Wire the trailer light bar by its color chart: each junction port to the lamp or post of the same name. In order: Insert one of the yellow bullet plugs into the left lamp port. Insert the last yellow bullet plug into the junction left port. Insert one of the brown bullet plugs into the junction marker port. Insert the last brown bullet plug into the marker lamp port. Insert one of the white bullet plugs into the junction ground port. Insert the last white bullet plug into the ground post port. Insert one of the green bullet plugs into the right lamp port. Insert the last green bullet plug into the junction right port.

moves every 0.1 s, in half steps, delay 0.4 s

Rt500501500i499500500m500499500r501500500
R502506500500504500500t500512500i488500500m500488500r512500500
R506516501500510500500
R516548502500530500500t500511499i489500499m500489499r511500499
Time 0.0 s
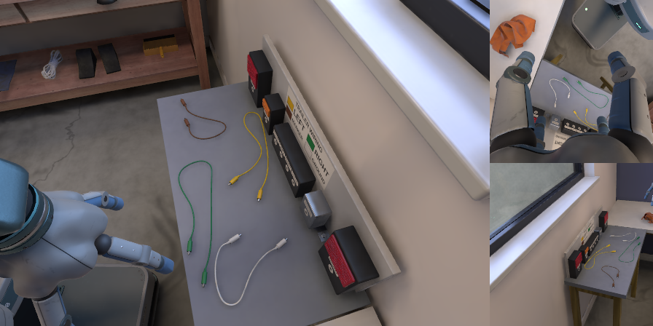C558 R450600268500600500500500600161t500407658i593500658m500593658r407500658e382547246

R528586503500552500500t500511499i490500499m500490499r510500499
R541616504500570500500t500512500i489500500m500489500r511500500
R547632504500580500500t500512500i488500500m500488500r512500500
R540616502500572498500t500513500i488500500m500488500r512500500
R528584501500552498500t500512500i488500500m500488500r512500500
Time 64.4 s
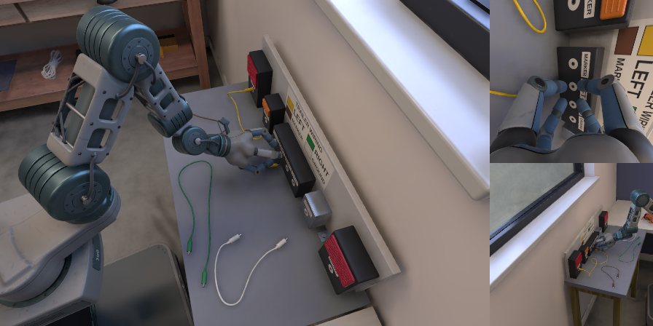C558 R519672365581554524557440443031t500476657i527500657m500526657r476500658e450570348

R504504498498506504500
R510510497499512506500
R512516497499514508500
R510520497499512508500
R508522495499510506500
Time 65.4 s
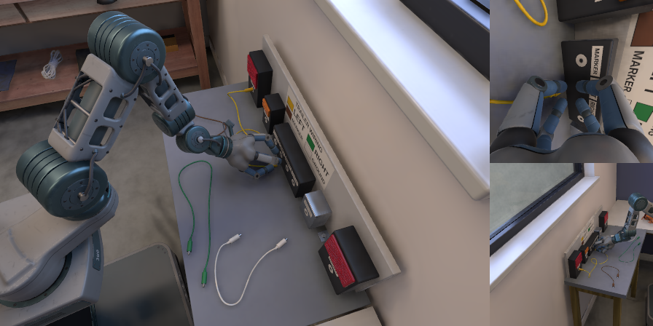C558 R521678364581557515552442438030t500476657i525500657m500525657r475500658e450575352

R500504500
Rt500498500
Rt500504500i495500500m500495500r504500500
R498504498500500504500
R498502498499500506500i495500500
R500500500499500506500i498500500r499500501
R500500502499500508500t500501499i497500498m500497498r502500499
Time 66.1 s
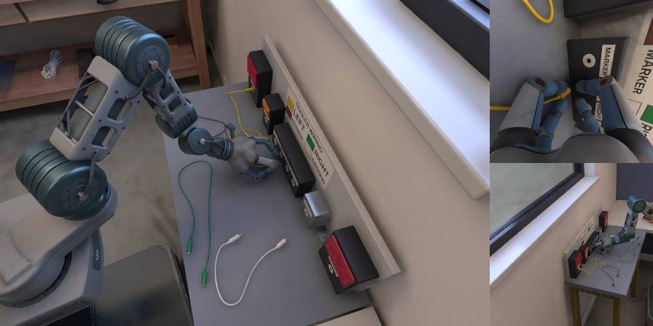C558 R521681364581557514552442437030t500477657i525500657m500525657r477500657e451577354

hold
R502502500498500504500t500502500i497500499m500497499r504500499
Rt500502500r503500499
R500502498500502502500
R497502494500506500500
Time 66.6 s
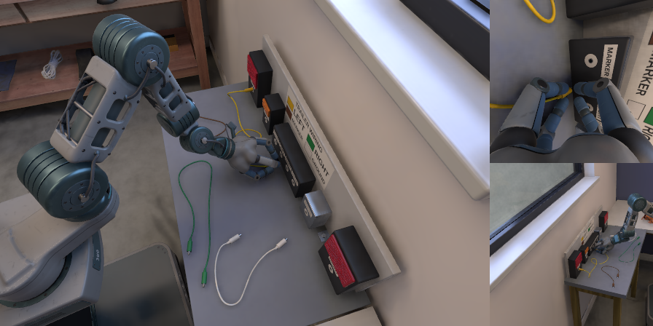C558 R521682364578561513555444438021t500480657i519500657m500520657r480500657e452575351

R493502487500516500500
R481502474500532500500
R472502462500546500500
R468502459500554500500
R468502459498558500500
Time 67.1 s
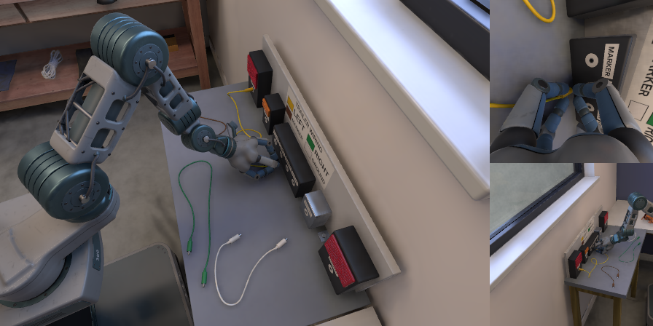C558 R520682363577563512555445437017t500481657i517500656m500517656r481500657e451574351

R466502461498558500500
R463502465498558500500
R461502467498558500500
R459502472498558500500
R459502474500558500500
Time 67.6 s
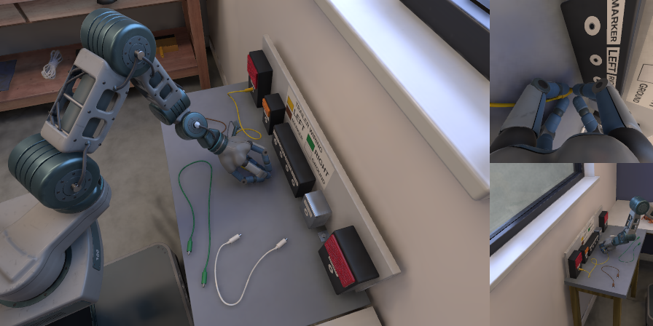C558 R514682354575563481526445420017t500481657i516500656m500517656r481500657e443577359

R457502474500558500500
R458500476498558500500
R456500476498558500500
R456502478500558500500
R454502478500556500500
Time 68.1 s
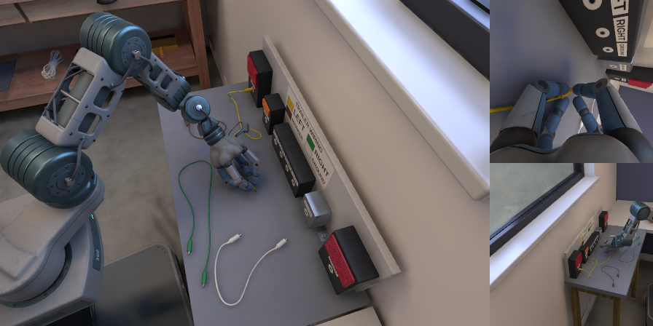C558 R503682345555563446482445418017t500481657i516500656m500517656r481500657e439582365

R454502478498556500500
R458500478498552500500
R468500483500540500500
R479500488500524502500
R487494493
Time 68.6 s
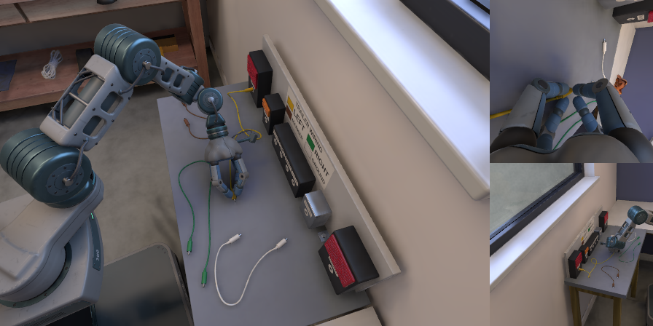C558 R492682339524563427447445435017t500481657i516500656m500517656r481500657e442589367

R490488497
R474488498500496500500
R458492498500492500500
R464496499
R480502500500496500500
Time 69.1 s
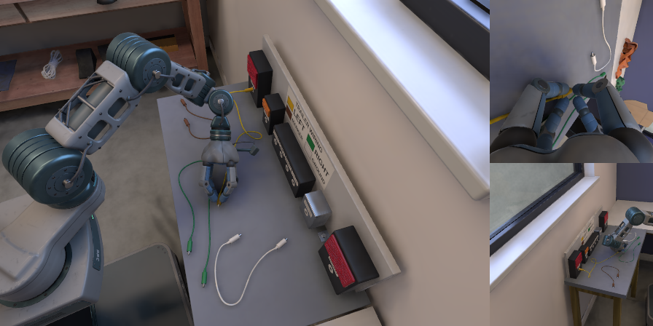C558 R482681335497563422428445458017t500481657i516500656m500517656r481500657e446592366

R496504498
R498504500
R500504498
hold
hold
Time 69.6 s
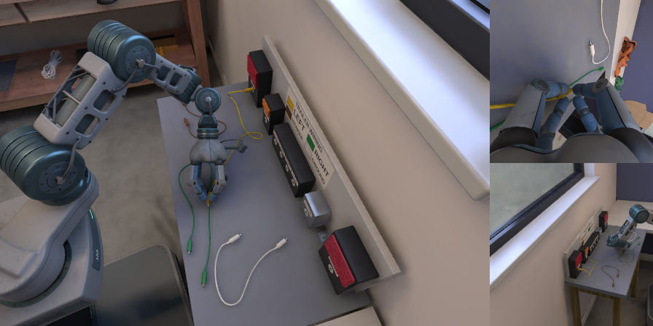C558 R475680334501563422430445455017t500481657i516500656m500517656r481500657e440586366

R500500500
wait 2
R500500500496502500500t500501499i501500500r502500499
R500500502494502499500t500498500i504500501m500503501r499500500
R502502502492502499500t500496500i507500501m500506501r496500500
R500504502490504501500t500495500i507500501m500507501r495500500
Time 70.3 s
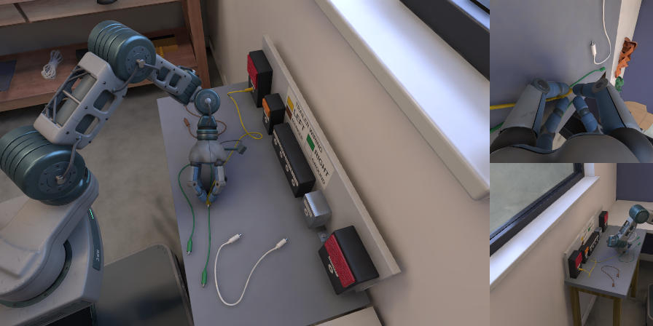C558 R474681334501563422430445454017t500481657i516500656m500517656r481500657e440587367

R500506502490504501500r495500501
hold
R500502500498502500500
Rt500498501
hold
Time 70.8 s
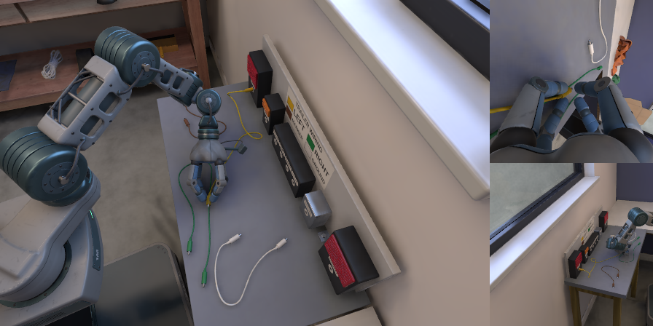C558 R474681335500559419429443459024t500478657i521500657m500521657r479500657e441592369

hold
R500502498500502500500t500503501i495500500m500496500r504500500
R500504498500506500500
R500504498500508500500t500504500i495500500m500496500r504500500
R500504498500506500500t500499500i495500500m500496500r499500500
Ri495500500m500496500
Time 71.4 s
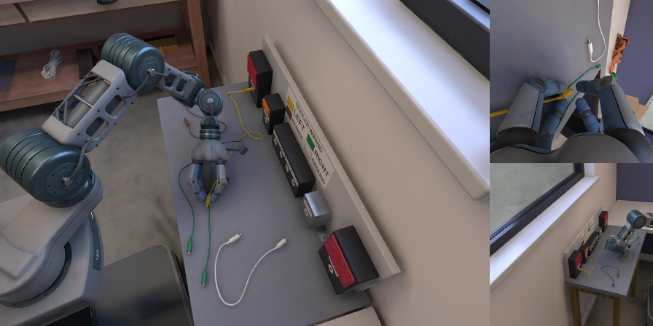C558 R474681335498556417428441462029t500477657i524500657m500524657r477500657e442595370

Rm500496500
Rt500504499i495500497m500495498r506500498
R500502498t500509496i489500493m500489493r513500494
R502498498t500513494i484500490m500484490r519500491
R502488500500498500500t500509496i490500494m500490494r515500493
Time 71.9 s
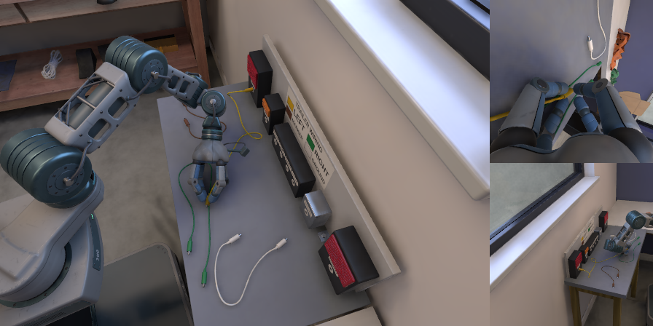C558 R474682335494556417427441466020t500480657i517500657m500519657r480500657e443597369

R507474505500488500500t500505498i499500499m500499499r508500496
R513464511498474500500t500503499i501500501m500501501r506500498
R524456520498452500500
R534452525498432500500t500505498i498500500m500498500r508500497
R541460530496418498500i498500499m500498499
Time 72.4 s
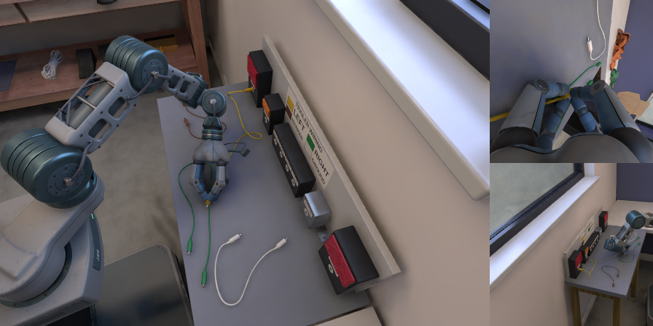C558 R475681334494556417427441465010t500482656i509500653m500511653r482500656e443596369

R547472532496412496500t500506497i496500497m500496497r510500495
R549486534498408498500t500508496i494500496m500494496r512500494
R549496534500408498500t500509496i493500496m500493496r514500493
R549500532500408498500t500510495i492500495m500491495r515500492
R549500532500410498500t500511495i490500495m500490495r517500491
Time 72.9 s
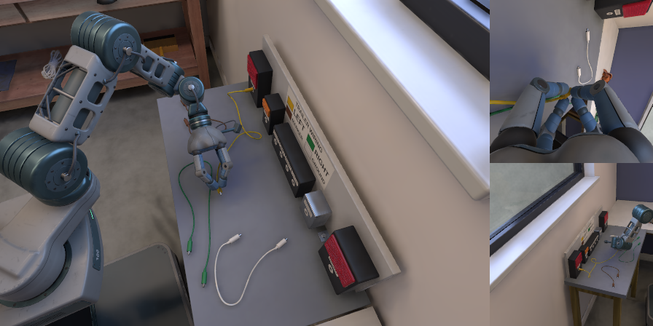C558 R483670340534554423452440436013t500481657i511500654m500512654r481500657e431582370

R543500526500422498500
R534502519500434498500i491500495
R532504519502442498500
R538502519502448500500
R546502518500452500500e575490443
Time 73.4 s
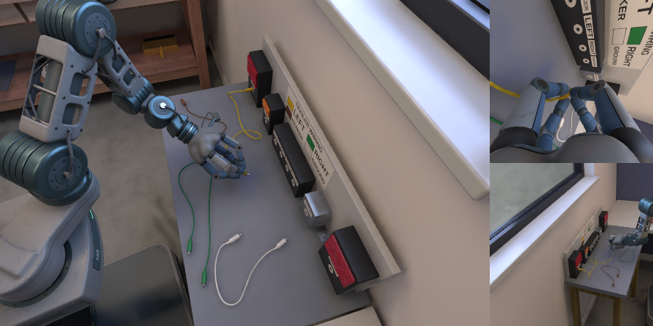C558 R498668350581552474514439422010t500482656i509500653m500511653r482500656e426571364

R550500515502468498500e564484438
R552496515502484498500e548486449
R543498514e531490465
R535500507
R519500506t500509496i493500496m500493496r514500493
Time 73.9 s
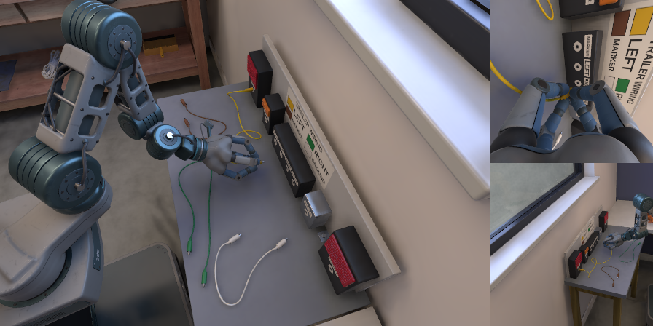C558 R508668357584551518550439439010t500482656i509500653m500511653r482500656e441571355

Rt500507497i495500497m500495497r512500494
Rt500504498i501500500m500501500r506500497
hold
R500500498t500504498
hold
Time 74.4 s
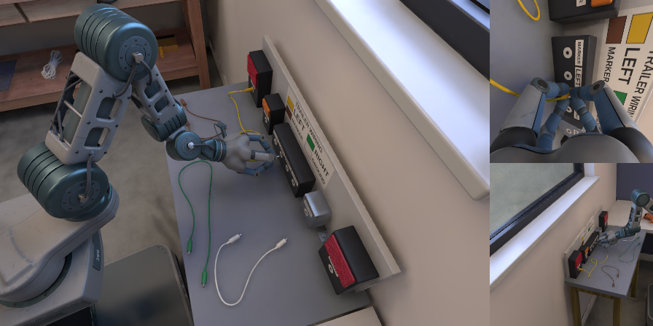C558 R518668360583550524554438442010t500482656i509500653m500511653r482500656e449569347

hold
R501510508500498502500
R501518516500496504500
R504522520498496504500
R504520522498496504500
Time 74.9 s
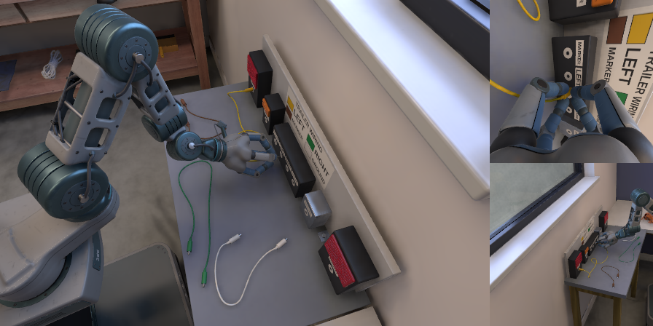C558 R518668360583550524554439442013t500481657i511500654m500513654r481500656e449569347

R508514517
R509508509
R511502505500500502500
R508500503
R506498501
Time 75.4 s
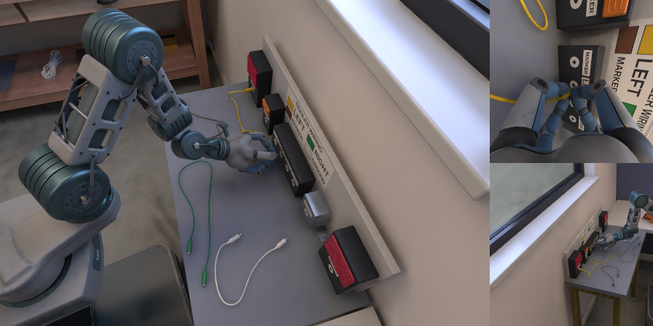C558 R519673365581553526557440444013t500481657i511500654m500513654r481500656e451571348

R506498501
R506500501t500505498i498500499m500498499r508499496
R506502501t500506497i496500498m500496498r510499495
Rt500508497i494500497m500494497r512499495
Rt500509496i493500496m500492496r513499494
